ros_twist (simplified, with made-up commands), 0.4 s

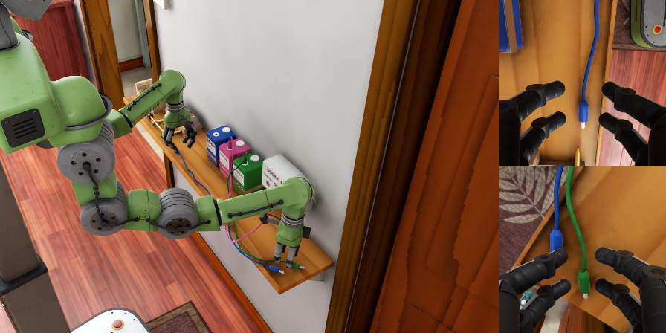R 498 -402 39, -3 5 -100, 87 50 0, 26, tips 18 -22 146, 18 21 147, -18 21 146, -18 -21 147. L 560 215 58, -1 -5 -100, -99 13 0, 36, tips 19 26 147, 18 -26 146, -18 -26 147, -18 26 147. Base. Camera -204 -1043 1140, 51 58 -63, 76 -65 1

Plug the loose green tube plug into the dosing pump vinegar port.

right_twist: {linear: {x: 0.008, y: -0.005, z: -0.056}, angular: {x: 0.00, y: 0.01, z: -0.08}}
right_gripper: {position: 0.010}
right_thumb: {thumb_x: 0.000, thumb_y: 0.011, thumb_z: -0.001}
right_index: {index_x: 0.000, index_y: -0.014, index_z: -0.005}
right_middle: {middle_x: 0.000, middle_y: -0.014, middle_z: -0.004}
right_ring: {ring_x: 0.000, ring_y: 0.013, ring_z: -0.005}
left_twist: {linear: {x: 0.000, y: 0.000, z: 0.000}, angular: {x: 0.00, y: 0.00, z: 0.00}}
left_gripper: {position: 0.036}
left_thumb: {thumb_x: 0.000, thumb_y: 0.000, thumb_z: 0.000}
left_index: {index_x: 0.000, index_y: 0.000, index_z: 0.000}
left_middle: {middle_x: 0.000, middle_y: 0.000, middle_z: 0.000}
left_ring: {ring_x: 0.000, ring_y: 0.000, ring_z: 0.000}
cmd_vel: {linear: {x: 0.000, y: 0.000}, angular: {z: 0.000}}
